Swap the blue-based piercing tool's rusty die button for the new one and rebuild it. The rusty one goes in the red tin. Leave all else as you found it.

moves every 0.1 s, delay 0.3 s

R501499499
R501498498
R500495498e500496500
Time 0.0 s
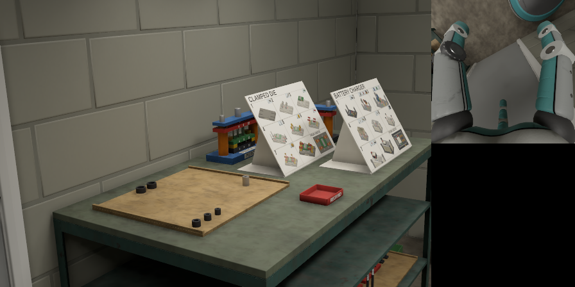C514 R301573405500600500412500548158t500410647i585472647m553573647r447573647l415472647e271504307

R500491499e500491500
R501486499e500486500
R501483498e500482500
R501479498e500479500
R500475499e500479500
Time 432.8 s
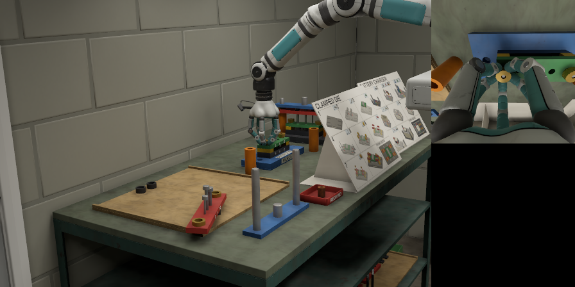C514 R535617726500600499600500493020t500483645i518494645m510515645r489514645l483494645e600498671

Rt500513493i483511489m487485489r516486488l519502490
hold
Rm487484488l519502489
Ri482510488
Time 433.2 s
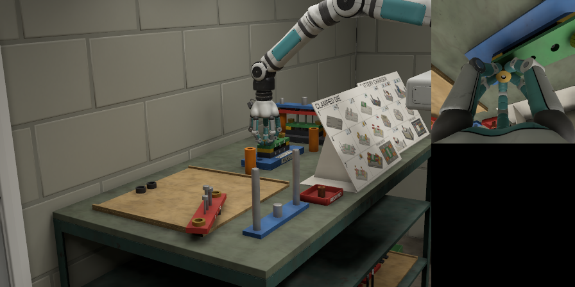C514 R535617726500600499588499453020t500483645i518494645m511515645r489514645l483495645e600498671

R502498500
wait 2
R502498500501498501500t500508496i489506493m492490493r510491493l512501494
R502498500501496501500t500501499i498501499m498498499r502498499l502500499
R502498500500495500500t500499500i501500500m501500500r500501500l499500500
R502498500500495500500m501500500
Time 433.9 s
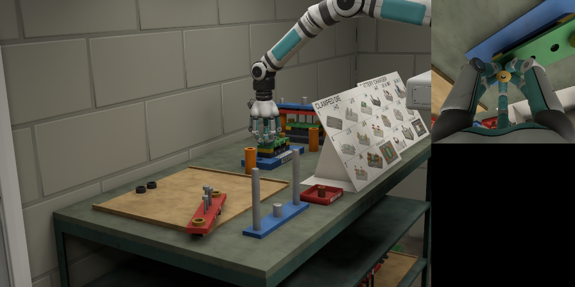C514 R535617726500600499589500454021t500482645i518494645m511516645r489515646l483494645e600498671

R502499500500491500500t500500499i501500500m501500500r501501500
R502499500500484500500t500499499m501501499r501501499l500500499
R502499500500470500500t500496499i504499499m502503499r499503499l497499499
R501499500500457500500t500496500i503499500m502503500r498504499l496499499
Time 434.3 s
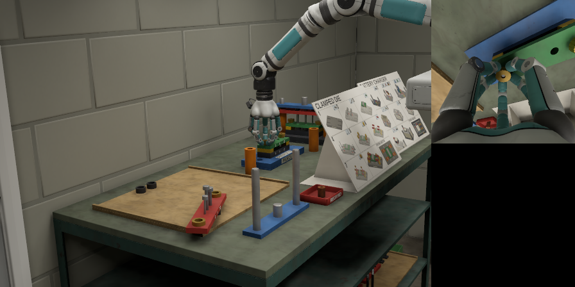C514 R535617726499600500592501461025t500480646i520494646m512517646r487516646l481494646e601497671

R501499499500451500500r498503500l496499500
R501499499500449500500t500499500r499501500l498500500
R501499500500449500500t500499501i501499501m501501501r499501501l498500501
R501499500500449500500t500499501i502499501m501501501
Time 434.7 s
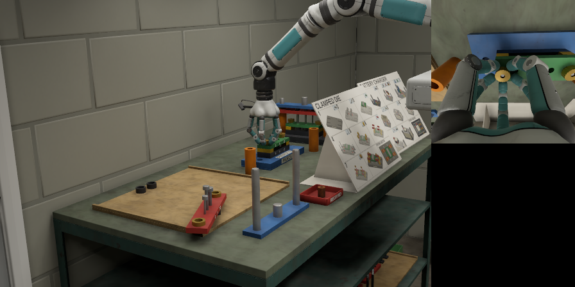C514 R536617726500600500599500511032t500476645i523493645m513519645r486519645l478493645e601497671

R501499500500450501500t500498501m501501501l498499501
R501498500500450501500r500501500
R502498500500450500500m501501500
R502499500500449500500
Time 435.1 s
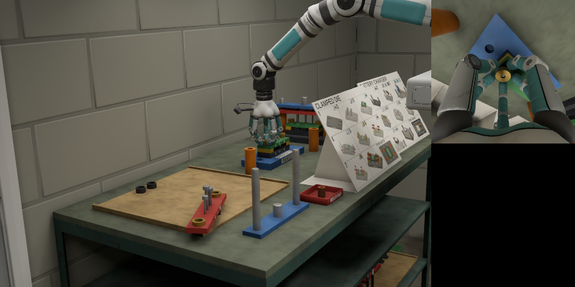C514 R536617726500600500564500577035t500475646i524492646m514520646r485521646l476493646e600497671

R501500500500449500500
R501499500500450500500
R501499499500450500500
R501499499500449501500
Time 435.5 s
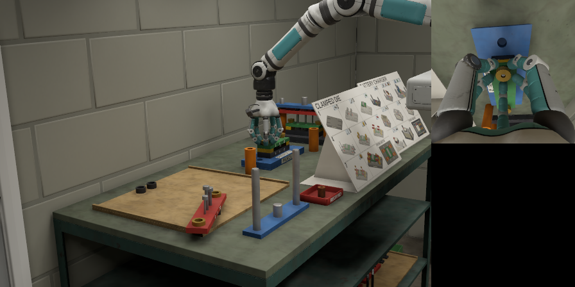C514 R536617726500600500493500600037t500474646i525492646m515521646r485521646l475492646e601497671

R501499500500449501500
R501498500500450500500
R502499500500450500500
R501499500500453500500
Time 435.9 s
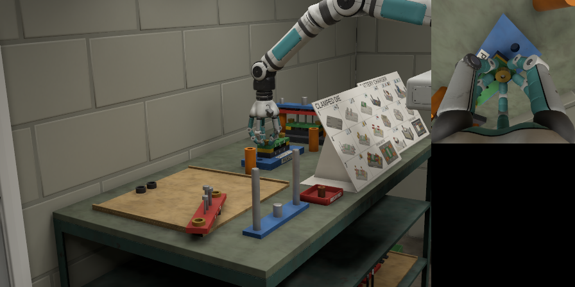C514 R536617726500600500426500567037t500474646i525492646m515521646r485521646l475492646e600497671

R501499500501471500500
R501499499501490500500
R502499499500498500500
R502499500
